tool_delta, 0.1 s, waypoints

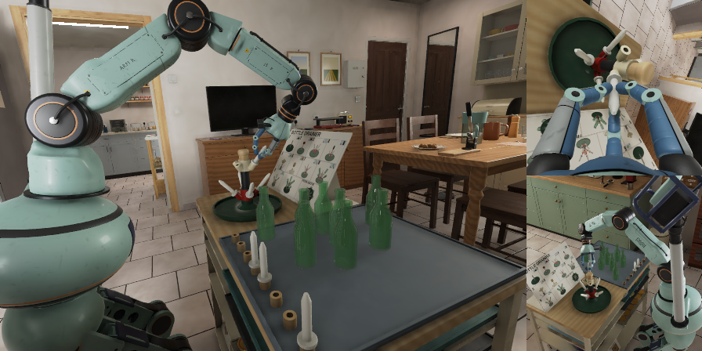R -17 130 867, -56 77 31, -14 -45 88, 8, tips 0 -12 146, 10 5 146, -11 6 147. Base. Camera 344, -1 23 97, 100 6 0

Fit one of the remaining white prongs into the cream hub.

R499500506500502500492t500515492i481490487m519489487 B500500500
